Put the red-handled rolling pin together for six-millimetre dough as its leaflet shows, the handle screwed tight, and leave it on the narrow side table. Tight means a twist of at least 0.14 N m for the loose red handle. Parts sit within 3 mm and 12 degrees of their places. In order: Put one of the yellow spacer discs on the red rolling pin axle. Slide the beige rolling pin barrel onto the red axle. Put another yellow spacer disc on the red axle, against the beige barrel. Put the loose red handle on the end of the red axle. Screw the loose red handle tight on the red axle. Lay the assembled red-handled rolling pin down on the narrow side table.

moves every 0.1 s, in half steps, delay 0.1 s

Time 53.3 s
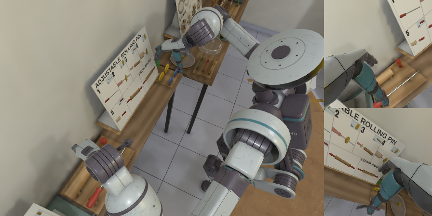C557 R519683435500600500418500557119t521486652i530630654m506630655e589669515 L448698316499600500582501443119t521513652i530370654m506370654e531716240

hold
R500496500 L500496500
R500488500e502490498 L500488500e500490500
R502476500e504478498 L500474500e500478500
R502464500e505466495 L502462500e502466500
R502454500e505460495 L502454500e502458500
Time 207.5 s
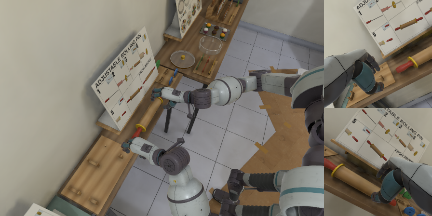C557 R512731412457588521420452536057t522519653i530597655m506597654e654717445 L483723338469594514585534460042t521473653i530411654m506410654e566739228

R558510594507500519500e615446532 L513518610
R544512584506502517500e591454519 L504524585
R530520568505502513500e564470507 L496532556
R508526542503500508500 L490538527
R491524518 L489534510
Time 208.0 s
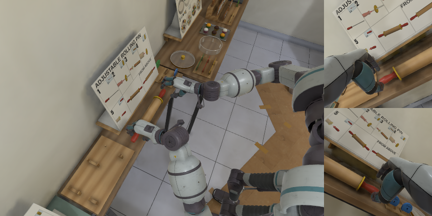C557 R523734433445580525428440534057t522519653i530597655m506597654e679705452 L485730360469594514585534460043t521473653i530411654m506410654e564743249

R487514506 L492520501
R494506502 L498508501
hold
L502500499
hold
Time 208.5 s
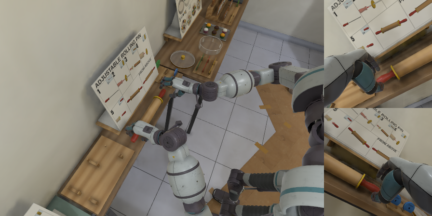C557 R522736434445579526428439533057t522519653i530597655m506597654e680706451 L484733361469594514585534460043t521473653i530411654m506410654e565744249

hold
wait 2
R494506502t500502500i500498500m500498500 L498504501502502506500t500499500i500501500m500502500
R491512505501500502500t500506500i500495500m500495500 L498510501505502509500t500500501i500499500m499500500
R486518507i500492500m500492500 L496518501506502511500t500494499i500504499m500502499
R484522508i500495500m500495500 L492520503506502511500t500499500i500501500m500501500
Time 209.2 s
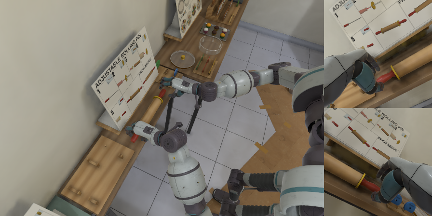C557 R521738435444579526428439533053t522522653i530594655m506594654e679707450 L483734361466593516584537460042t521473653i530411654m506411654e567744247

R480524509t500503500i500495500m500495500 L491524505t500499500i500499500m501500500
R482524508t499503500 L489526506t501491499i500504500m500503500
R486520507t499503500 L489524506501500502500t500500501i500500501m500501500
R491516505t500501500i500499500 L491524503t500499500i500501500
Rt501508499i500494499m500497499 L493520505t499504500m500500501
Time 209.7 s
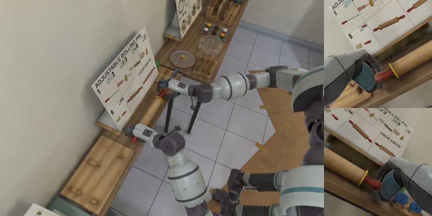C557 R516743437444579526429438533040t521527653i530587655m506587654e676711448 L480740362462591518582542460032t522466653i530414654m506414654e570745245

R497504499t500501500i500499500m500499500 L495512504t500502500
Rt500504500i500497500m500498500 L496506501m500501500
Rt500498501i500503501m500501501
R500500500i500502500
Rt500497500
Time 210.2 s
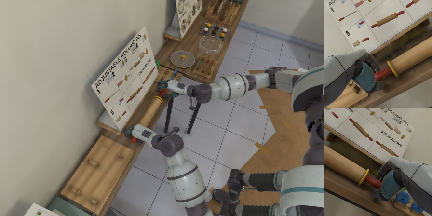C557 R515744437444579526429438533032t522532653i530584655m506585654e676712447 L479743363462591518581543460036t522470653i530414654m506414655e571745245

Rt500497500
Rt500497500
Rt500496501
Rt500498500i500499500m500498499 Lt500499500m500502500
Ri500496500m500494499 Lt500495500i500503500m500505500
Rt500499500m500495500
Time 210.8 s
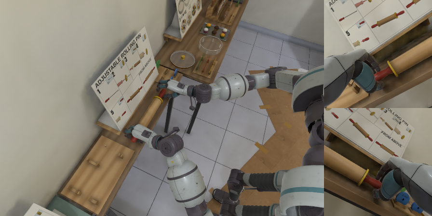C557 R515744437444579526429438533034t522531653i530585654m506585654e676712447 L479743363462590518581543460035t522470653i530414654m506415654e571745245

Ri500496500m500496500 Lt500496500i500503500m500505500
Ri500496500m500496500 Lt500496500i500503500m500505500
Ri500496500m500495500 Lt500501500i500503500m500505500
Ri500496500m500496500 Li500503501m499500500
Ri500496500m500495500 Li500503501
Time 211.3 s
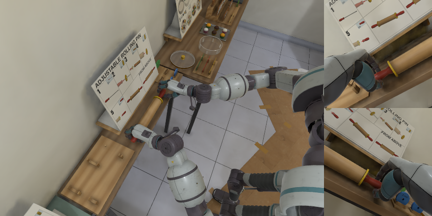C557 R515744437444579526429438533026t522531653i530578654m506577655e676712447 L479743363462590518581543460027t522467653i530419654m506421655e571745245

Ri500495500m500501500 Li500505500m500499499
Rt500504499i500498499m500499499 Lt500495499i500504499m501503499
Rt501514497i500493497m500496498 Lt501485497i500509497m501506498
Rt502523494i500487495m500492497 Lt502476493i500514495m500509497
Rt502524494i500485495m500492497 Lt502474492i500516494
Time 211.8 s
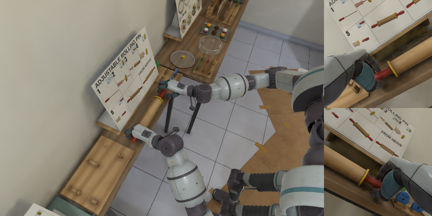C557 R515745437444579526429438533023t522533652i530576654m506576654e676712447 L479743363462590518581543460023t522465653i530421655m506422654e571745245

Rt502524494i499484495m500491497 Lm500509497
Rt502524493 Li499516495
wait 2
L500500500
hold
R500498500499500496500 L502500499503500503500
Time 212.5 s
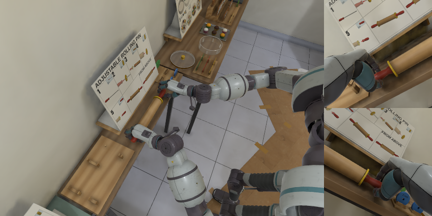C557 R515745437444579526429438533021t521534653i529576654m505575654e676712447 L479743363462590518581543460022t521464653i529422654m506423654e571745245

R498498501497500491500 L504500499505500507500
R496496501492498482500e475464536 L508502497506498513500
R496496501490498476500 L509502497508498516500
R497494503490498478500 L509502497507498514500
R500496500493498486500 L506502498506498511500
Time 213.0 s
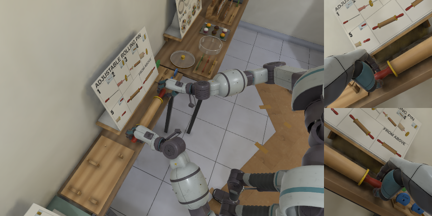C557 R515745437453585522422448535021t521534653i529575654m505575654e671707453 L480743363455586522578550463022t521464653i529421655m505422654e576747243

hold
R500498500499500496500 L502500499501500504500
Le497498492
hold
hold
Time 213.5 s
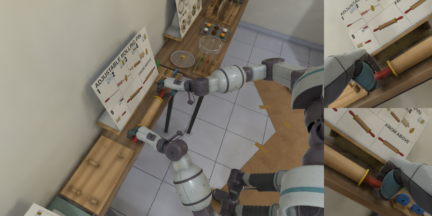C557 R515744438459589519418455536021t521534653i529575654m505575654e669704455 L481743362450583523575555465022t521464653i529421655m505422655e579748242

hold
hold
hold
L499500498
hold
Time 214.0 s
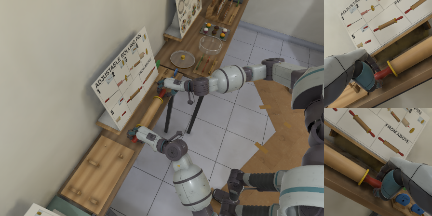C557 R515744437459589519418455536021t521534653i529575654m505574654e669704455 L481743362450583523575555465022t521464653i529421655m505422655e578747242

hold
Lt503476493i500517494m501510496
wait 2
R500498500497500497500 L501500497503500501500
R500498500495500493500 L501500497504498505500
R498496501495500491500 L503500497503498508500
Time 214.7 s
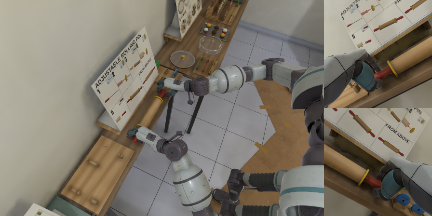C557 R515744437460590518418456536021t521534653i529575654m505574654e668703456 L481743362450583524575556465022t521464653i530421655m506422655e580748242

R496496501494500489500 L506500498503498509500
R498496501494498489500 L504500499505498509500
R500496500495498491500 L502500499505500507500
L502500499
R499498498
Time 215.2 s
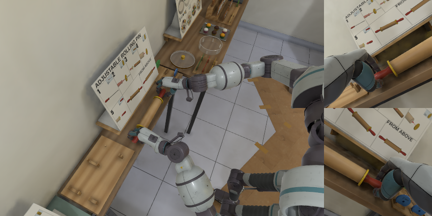C557 R515744438466593514415463537021t521534653i529575654m505574654e666701458 L481743362445579526572561467022t521464653i530421655m506422655e583749241

R499498498499500498500
hold
hold
hold
hold
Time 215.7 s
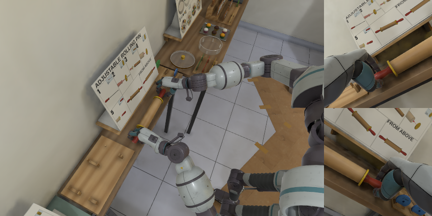C557 R515744437467593514414464537021t521534653i529575654m505574654e665700458 L481743362445579526572561467022t521464653i530421655m506422655e584749241

Rt502519495i500489496m501495498 Lt503482495i500513496m500508496
Rt501506499i500496499m500498499 Lt501494499i500504499m500503499
Rt500499500i500501500m500501500 Lt500501500i500499500m500499500
hold
Ri500501500m500501500 Li500499500m500499500
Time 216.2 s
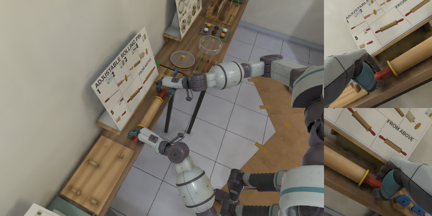C557 R515744437467593514414464537025t521531653i529576654m506575654e665700458 L481743362444579526572561467026t521466653i530419655m506420655e584749241

Rt500500499i500501500m500501500 Lt500501500m500499500
Rt500498500i500503500m500503500 Lt500503500i500497500m500497500
Rt501495500i500509500m500509500 Lt500506500i500494499m500493499
Rm500510500 Lm500494499
Rt501498500m500507500 Lt500502500i500497500m500497500
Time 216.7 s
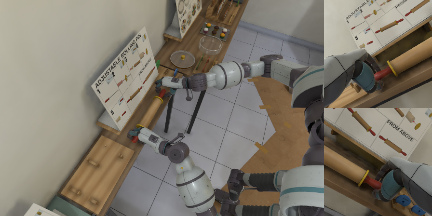C557 R515744437467593514414464537035t521527653i529583654m505582654e665700458 L481743362444579526572562468034t521469653i530415654m506415654e584749241

Rt500501500i501502500m500502500
R502494499t500502500 L503496497t501502501i500501500
R506484498t500503500 L509488495
R511470496 L518474492
R515460495e507474514 L526462489t500499500
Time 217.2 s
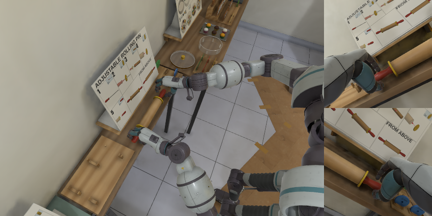C557 R516742437467593514414464537038t521528653i530586654m505586654e665700458 L483742361444579526572561467037t522471654i530414654m506414655e584749241

R518446492 L533454484
R522436490 L538446482
R528424488 L546436480e502500489
R531416487 L550428479e501500491
R526426489 L543438479e501500496
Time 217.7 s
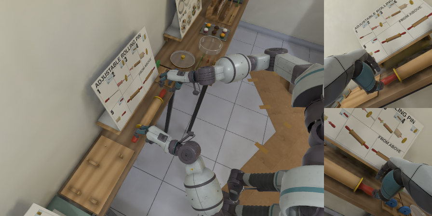C557 R521726435467593514415464538037t522529653i530586654m505586654e668692462 L492728357444579526572562467036t522471653i530414654m506414655e586748238

R518446492 L533454484e502500499
R509474495 L516476492e498500501
R502488499 Le499498503
hold
hold
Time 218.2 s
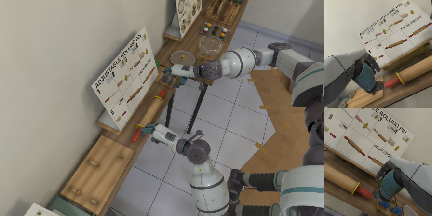C557 R525716433467593514414464538037t522529653i530586654m505586654e670686465 L498720354444579526572562467036t522471653i530414654m506414655e586748237

hold
hold
hold
hold
hold
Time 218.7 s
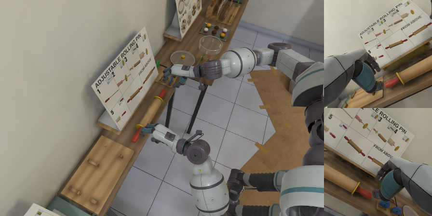C557 R525716433467594514414465538037t522529653i530586654m505586654e670686465 L498720354444579526572562467036t522471653i530414654m506414655e586748237

hold
hold
hold
hold
hold
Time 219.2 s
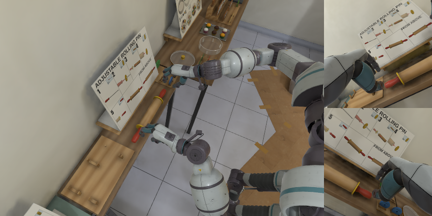C557 R525716433467594514414465538037t522529653i530586654m505586654e670686465 L498720354444579526572562467036t522471653i530414654m506414655e586748237

done
